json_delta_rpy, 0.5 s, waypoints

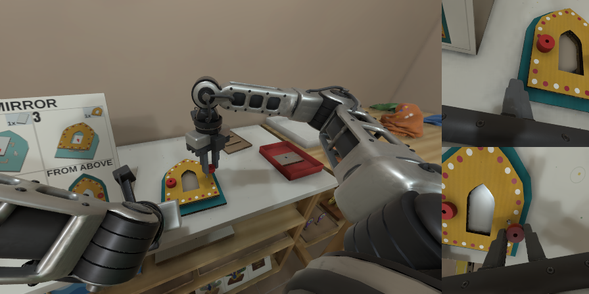R 402 -229 66, 0 0 -100, 13 -99 0, 26. L 374 -61 23, 64 -21 -74, -31 -95 0, 0. Base. Head -37 32. Camera 112 -53 342, 68 -51 -53, -60 -80 0

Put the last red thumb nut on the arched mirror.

{"right": {"position": {"x": 6.5, "y": 10.6, "z": -9.4}, "rotation": {"roll": -0.1, "pitch": 0.0, "yaw": 22.3}, "grip": 0.00}, "left": {"position": {"x": -0.3, "y": 0.2, "z": -2.5}, "rotation": {"roll": 0.2, "pitch": 0.3, "yaw": 0.0}}}
